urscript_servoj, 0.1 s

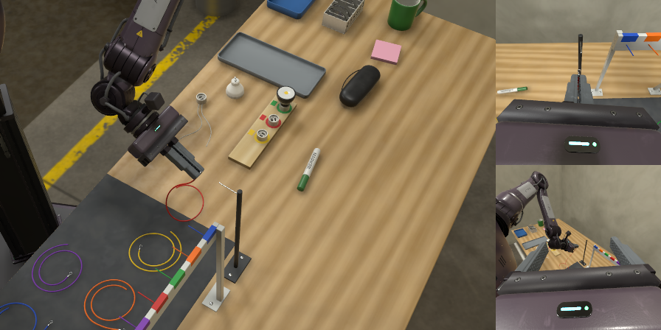R joints 45 48 0 134 -66 28 -95, 359 -47 648, 10 98 -19, 98 -7 17, 110. L joints -42 114 -6 138 -10 -77 -39, 413 391 282, 70 50 -50, 54 -84 -7, 3. Torso joints 931. Camera 1079 178 1241, -54 26 -80, 39 92 4
servoj([0.7902, 0.8424, 0.0041, 2.3367, -1.1437, 0.4956, -1.6659]) # right
rq_move(0) # right
servoj([-0.7243, 1.9973, -0.0993, 2.4044, -0.1703, -1.3506, -0.6760]) # left
rq_move(249) # left
set_torso([0.931])

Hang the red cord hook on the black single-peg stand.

servoj([0.7888, 0.8429, 0.0059, 2.3374, -1.1435, 0.4967, -1.6656]) # right
servoj([-0.8983, 2.1444, -0.0167, 2.3430, -0.0558, -1.4482, -0.5707]) # left
rq_move(254) # left
